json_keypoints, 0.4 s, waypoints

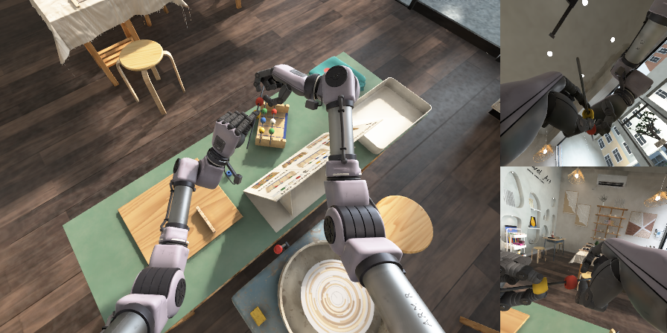R 699 -29 326, 2 67 -75, 71 52 48, 6, tips 15 32 108, 22 61 110, 5 44 74, -11 40 66, -27 38 59. L 624 -10 329, 75 -65 12, 14 -3 -99, 9, tips 15 -28 125, 21 -58 125, 5 -45 62, -12 -43 56, -28 -40 51. Base. Head 0 65. Camera 221 0 857, 43 0 -90, 0 -100 0
{"right": {"points": [697.0, -109.3, 415.1, 690.3, -36.0, 319.4, 708.4, -22.8, 331.7], "thumb": [15.0, 31.7, 108.1], "index": [22.1, 60.8, 109.5], "middle": [5.0, 43.7, 73.8], "ring": [-11.3, 40.3, 65.9], "little": [-27.1, 37.6, 59.3]}, "left": {"points": [534.7, 68.7, 314.3, 626.2, -10.3, 314.9, 622.3, -9.5, 343.2], "thumb": [14.9, -28.2, 124.5], "index": [21.4, -58.4, 125.3], "middle": [5.0, -45.2, 62.4], "ring": [-11.8, -43.1, 55.8], "little": [-27.7, -40.0, 51.3]}, "base": [0.0, 0.0, 0.000], "head": [0.000, 1.128]}

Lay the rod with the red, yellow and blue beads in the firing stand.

{"right": {"points": [673.0, -117.3, 428.5, 666.5, -43.7, 333.0, 684.8, -30.5, 345.5], "thumb": [15.0, 30.9, 108.1], "index": [22.3, 60.8, 109.5], "middle": [5.0, 43.7, 73.9], "ring": [-11.4, 40.4, 65.4], "little": [-27.3, 37.6, 59.3]}, "left": {"points": [534.6, 68.8, 315.2, 625.5, -10.1, 319.2, 622.9, -9.6, 339.1], "thumb": [17.7, -39.4, 121.6], "index": [20.5, -48.7, 122.0], "middle": [5.0, -45.3, 62.3], "ring": [-11.6, -42.9, 56.1], "little": [-27.5, -40.1, 51.2]}, "base": [0.0, 0.3, 0.000]}
